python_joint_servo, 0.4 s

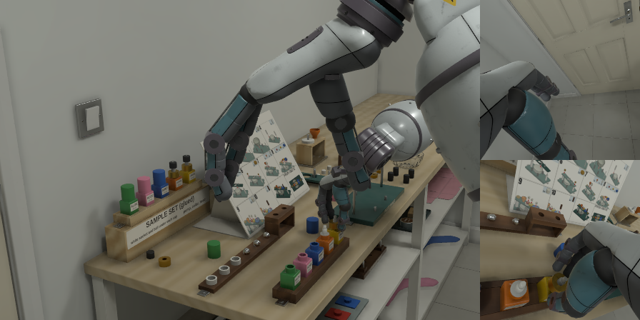R joints 89 83 -68 134 47 -102 112, 540 -459 84, -1 0 -100, 44 -90 0, 37, tips 21 29 153, 34 87 154, 9 87 155. L joints 117 55 -35 99 70 -112 29, 700 398 517, 0 0 -100, -100 0 0, 119, tips 21 14 152, 30 -130 154, 6 -130 154. Torso joints 397. Base. Camera 731 994 733, 4 -95 -31, -100 -3 -3
right.servo_j([1.552, 1.449, -1.185, 2.343, 0.824, -1.772, 1.953])
right.gripper.move(0.037)
right.move_thumb(0.021, 0.029, 0.153)
right.move_index(0.034, 0.087, 0.154)
right.move_middle(0.009, 0.087, 0.155)
left.servo_j([2.038, 0.959, -0.611, 1.725, 1.222, -1.952, 0.511])
left.gripper.move(0.119)
left.move_thumb(0.021, 0.014, 0.152)
left.move_index(0.030, -0.130, 0.154)
left.move_middle(0.006, -0.130, 0.154)
torso.move(0.397)
base.move(0.000, 0.000, 0.000)

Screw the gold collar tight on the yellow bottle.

right.servo_j([1.585, 1.692, -1.284, 2.349, 0.851, -1.054, 1.189])
right.move_thumb(0.022, 0.029, 0.154)
right.move_middle(0.009, 0.088, 0.154)
left.servo_j([2.038, 0.958, -0.613, 1.723, 1.220, -1.952, 0.509])
